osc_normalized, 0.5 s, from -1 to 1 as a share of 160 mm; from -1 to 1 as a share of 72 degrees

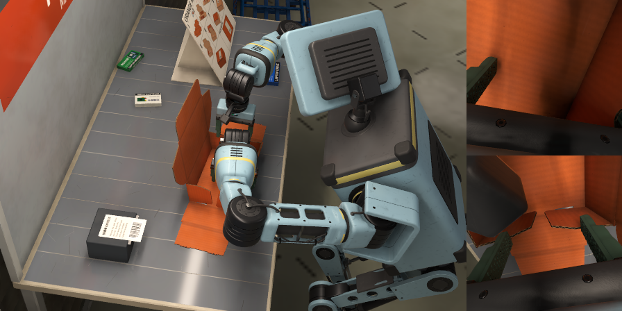R 496 -112 890, 2 0 -100, 100 -3 2, 85. L 473 9 815, 2 -19 -98, -100 0 -2, 110. Base. Camera 337 1303 2213, 8 -71 -70, -98 -17 6

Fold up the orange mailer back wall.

[0.008, 0.010, 0.012, 0.001, -0.003, -0.003, -0.21, -0.023, 0.059, 0.408, 0.012, -0.026, -0.065, -0.99, 0.000, 0.000, 0.000]
